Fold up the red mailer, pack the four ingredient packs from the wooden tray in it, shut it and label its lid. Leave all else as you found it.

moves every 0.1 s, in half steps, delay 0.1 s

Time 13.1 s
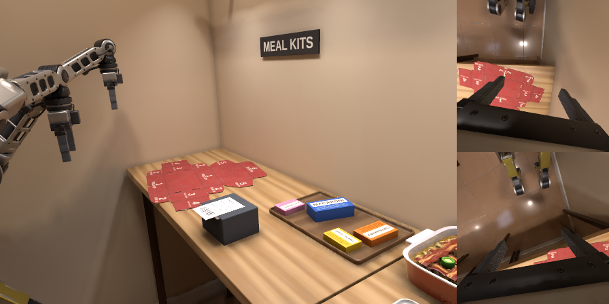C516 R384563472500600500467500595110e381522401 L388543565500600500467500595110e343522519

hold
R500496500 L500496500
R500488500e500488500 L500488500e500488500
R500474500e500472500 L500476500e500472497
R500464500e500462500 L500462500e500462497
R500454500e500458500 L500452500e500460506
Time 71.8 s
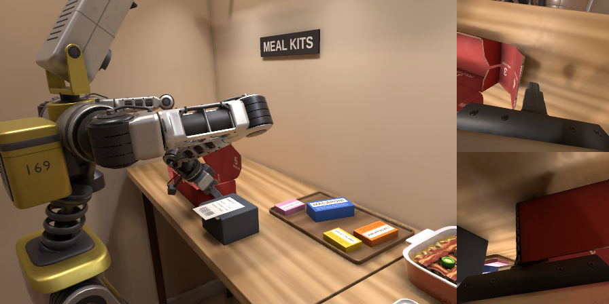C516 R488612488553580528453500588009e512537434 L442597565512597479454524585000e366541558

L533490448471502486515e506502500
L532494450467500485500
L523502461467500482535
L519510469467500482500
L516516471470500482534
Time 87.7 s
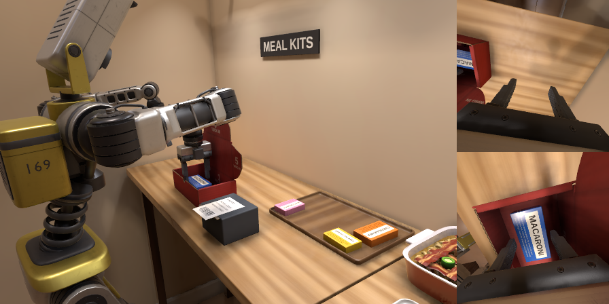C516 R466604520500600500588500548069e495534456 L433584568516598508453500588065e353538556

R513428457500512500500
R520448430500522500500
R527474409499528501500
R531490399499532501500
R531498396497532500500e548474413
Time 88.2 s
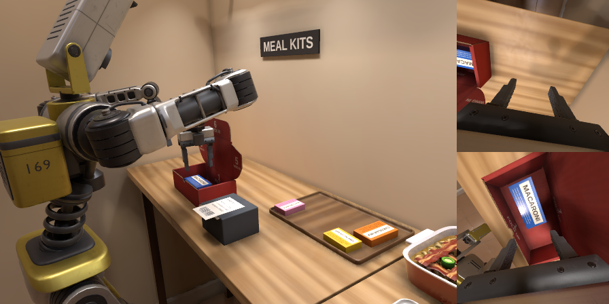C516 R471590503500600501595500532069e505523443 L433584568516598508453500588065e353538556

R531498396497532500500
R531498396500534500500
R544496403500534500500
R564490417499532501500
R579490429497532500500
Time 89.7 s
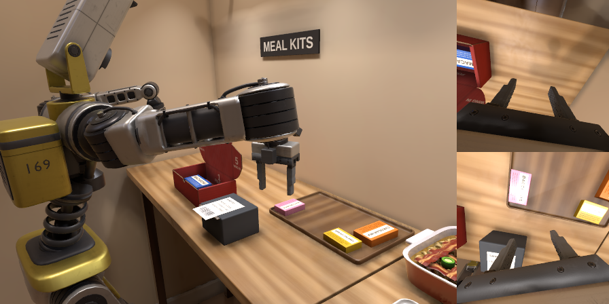C516 R528590446500600500580501440069e516525375 L433584567516598508453500588065e353538556

R543538553499536499500
R530542570500534500500e518504579
R518540579500532500500e514504586
R510536573501526499500
R505530561501520499500
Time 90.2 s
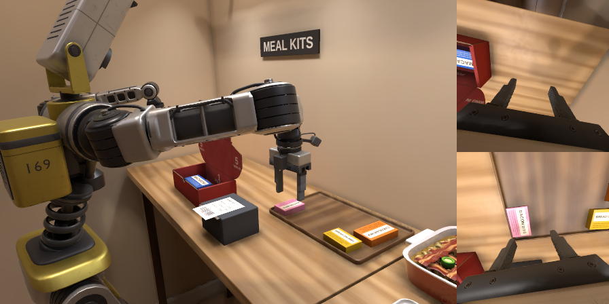C516 R538600462499600500557500418069e520527392 L433583568516598508453500588065e353538556

R504518540501512499500
R503508517
hold
R500498500500500500500
hold
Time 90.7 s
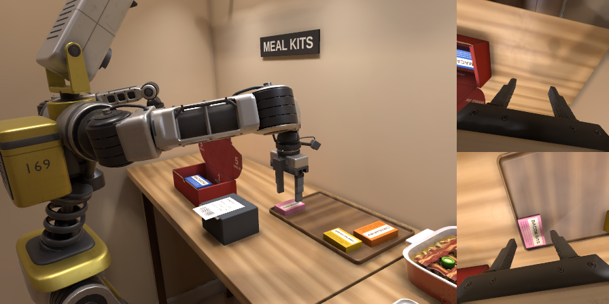C516 R539604469500600500551500414069e520529402 L433584568516598508453500588065e353538556

hold
hold
R499522499
R499542499
R500542500
R500530500
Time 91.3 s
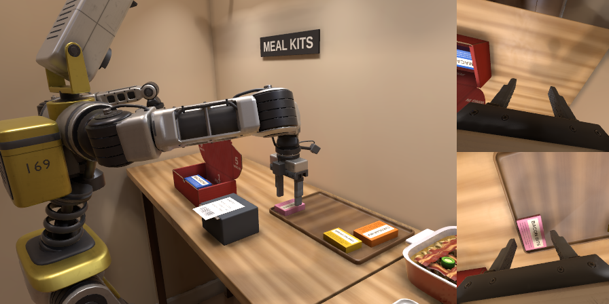C516 R538608469500600500551500414069e521531402 L433584568516598508453500588065e353538556

R499516501
R500504500
hold
R500500500500502500490
R500500500
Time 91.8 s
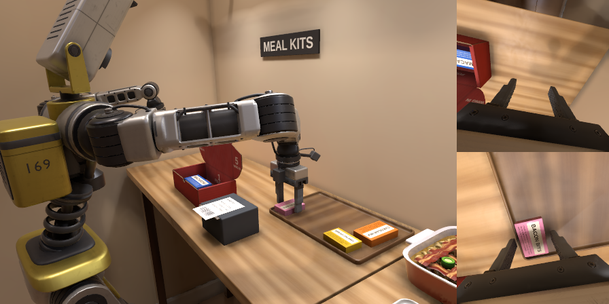C516 R538612469500600500550500414069e521533403 L433584568516598508453500588065e353538556

hold
hold
R500500500500500500488
hold
R500498500
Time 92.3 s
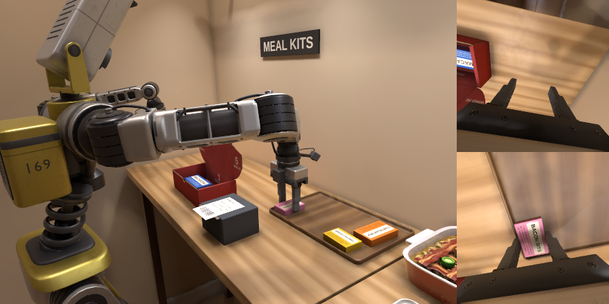C516 R538612469500600500550500413049e521533403 L433584568516598508453500588065e353538556

R500484500
R500468500500500500497
R500452500
R500446500
R500462500
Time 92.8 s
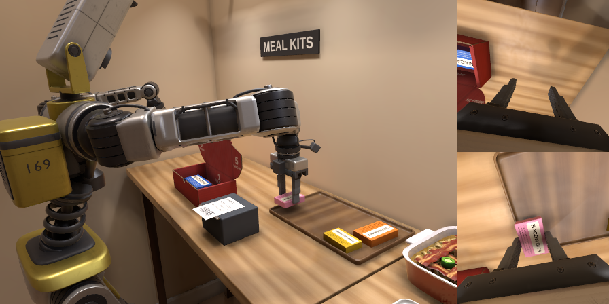C516 R538604469500600500550500413049e520530402 L433584568516598508453500588065e353538556

hold
hold
hold
hold
R477468506500484500500
R456438508500466500500
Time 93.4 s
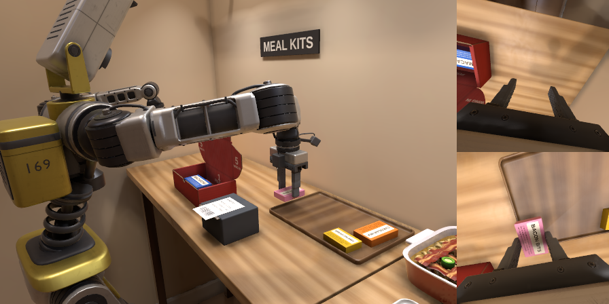C516 R538601469500600500551500414049e520528401 L433584568516598508453500588065e353538556

R460438487500462500500e494466472
R475456457500462500500
R494476428500462500500
R505488411500462500500
R504496412499462501500
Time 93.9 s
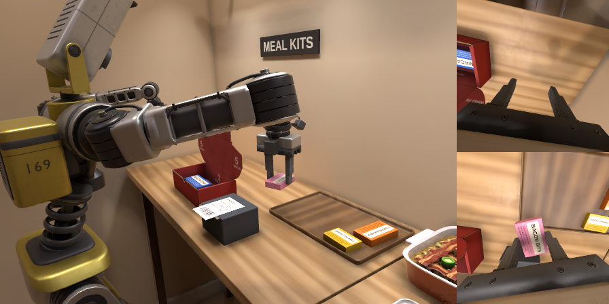C516 R531588458501600500579500438049e519523390 L433584568516598508453500588065e353538556

R496498427499462501500
R478500454499462501500
R461500482500462500500
R442500517500464500500
R426500542500464500500e509482537
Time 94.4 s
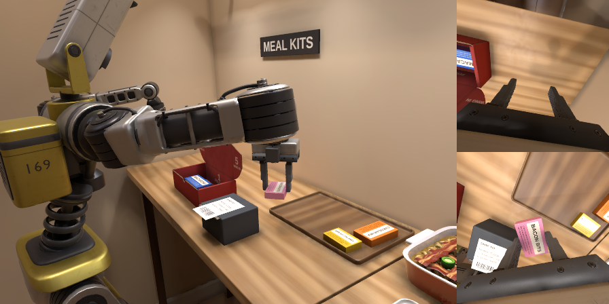C516 R525588445500600500595500470049e515526374 L433584568516598508453500588065e353538556

R416500558499462501500
R415500565499464501500
R413502567500464500500
R413500567500464500500
R411500567501464501500
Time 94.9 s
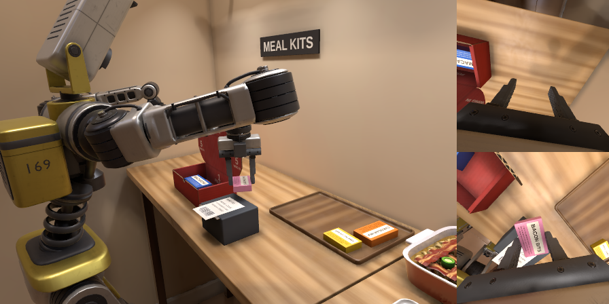C516 R500588463501600499600500509049e519521395 L433584568516598508453500588065e353538556

R414500569501464501500e493484599
R426504576500464500500
R443508584500464500500
R465510591501466501500
R482510591501472501500
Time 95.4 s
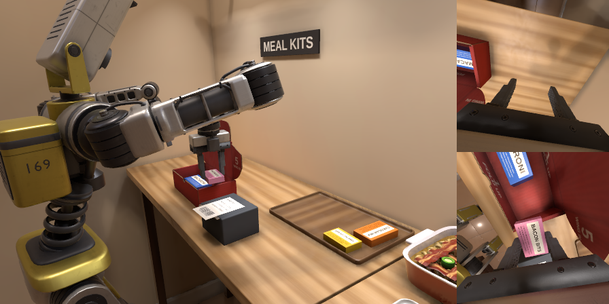C516 R482589483500600499592500539049e516519418 L433584568516598508453500588065e353538556

R486518572501484501500
R484534551
R491558527
R499576510
R501574501
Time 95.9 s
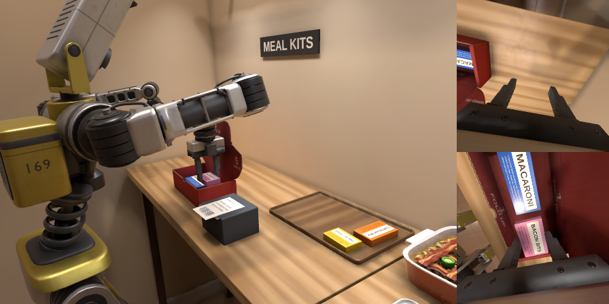C516 R479602498500600500588500548049e511528436 L433584568516598508453500588065e353538556

R500560500e497522509
R500544500e496518510
R500528500
R501514499
hold
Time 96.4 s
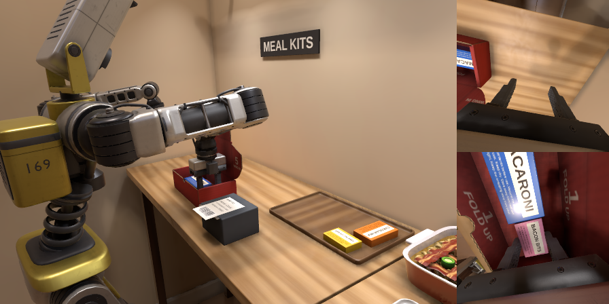C516 R479613497500600500588500548049e510533438 L433584568516598508453500588065e353538556

R501500501
R500500500
R500500500500500500512
hold
hold
hold
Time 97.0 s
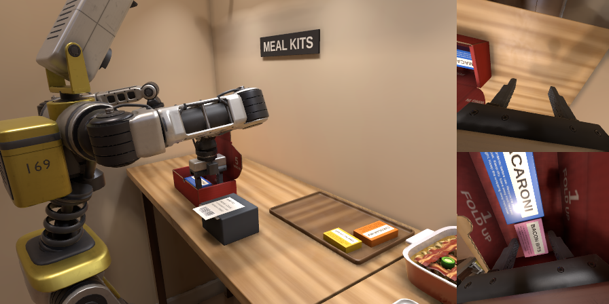C516 R479613498500600500588500548061e510533437 L433584568516598508453500588065e353538556

R500498500
R500480500
R500460500
R500438500
R500424494
R500424475500508500500
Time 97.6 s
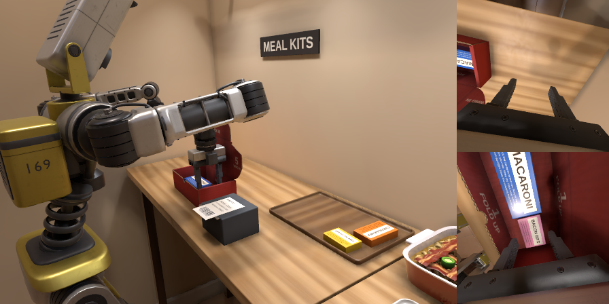C516 R479602498500600500588500548061e511529436 L433584568516598508453500588065e353538556

R499434449500516500503
R503456422499526499500
R507478407500532500500e523472419
R531488410499536501500
R559486424499536501500
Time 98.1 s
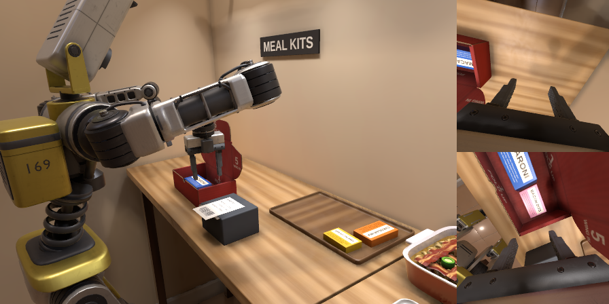C516 R480589479500600501596500528064e515519421 L433584568516598508453500588065e353538556

R581492436499536501500
R590498445499536499503
R594500449499536499500
R594500449500534500500
R594500449500534500500e493508432
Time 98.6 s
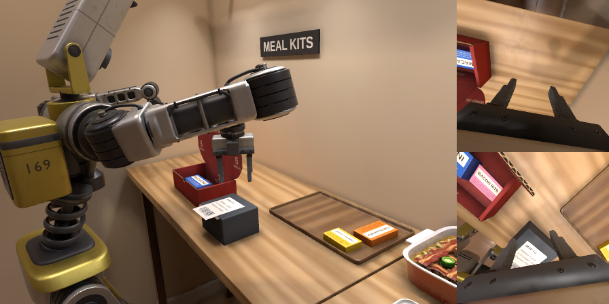C516 R503588463500600500600500494067e519520395 L433584568516598508453500588065e353538556

R592500450499536499500
R592500450499536499500
R595502450499534499500
R594506452500534500503
R593510453500536500500
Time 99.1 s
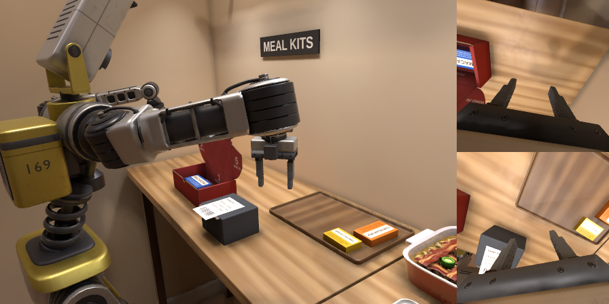C516 R529588449500600500592500461067e517524379 L433584568516598508453500588065e353538556

R594514454499536499500e497508486
R595518456499536499500e500504497
R594524457500536500500
R594528460501534499500
R594532463500534497500
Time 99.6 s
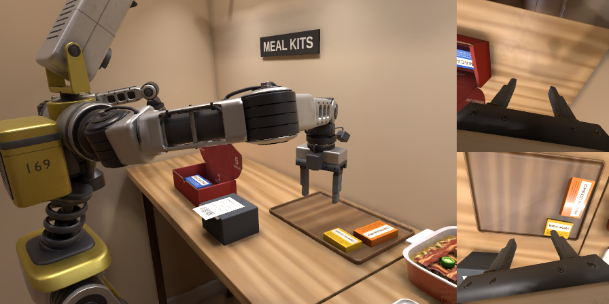C516 R555593436499600500573501432070e516527376 L433584568516598508453500588065e353538556

R593534464499534499503
R587534467499532499500
R577530472500530497500
R563524478501524499500
R549518484500518500500
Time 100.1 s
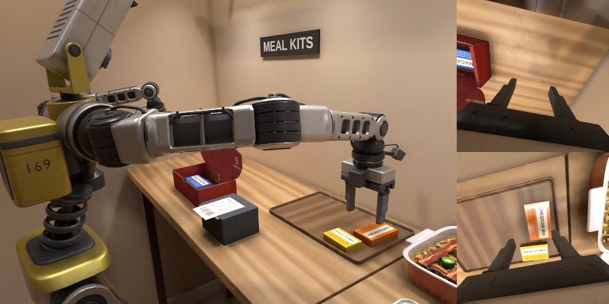C516 R578602427500600500550500413073e519533386 L433584568516598508453500588065e353538556

R527510492
R508504500500502497500
hold
hold
hold
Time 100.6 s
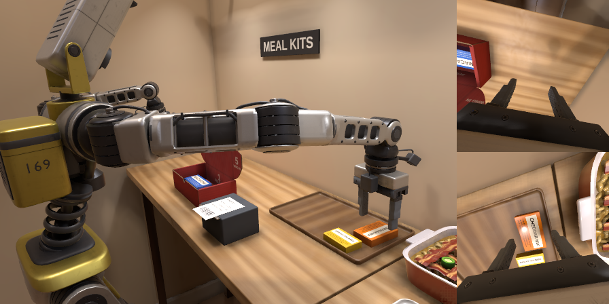C516 R583604425500600500544500410073e520536392 L433584568516598508453500588065e353538556

R499522501500502500500
R499540501
R499540501500502500500
R499530501500502500500
R499516501
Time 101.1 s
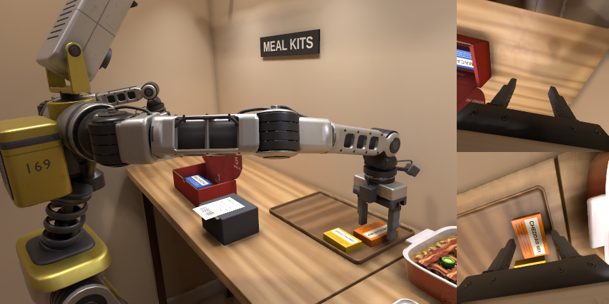C516 R583611425500600500543500410073e521539393 L433584568516598508453500588065e353538556

hold
hold
R500500500500500500491
hold
hold
hold
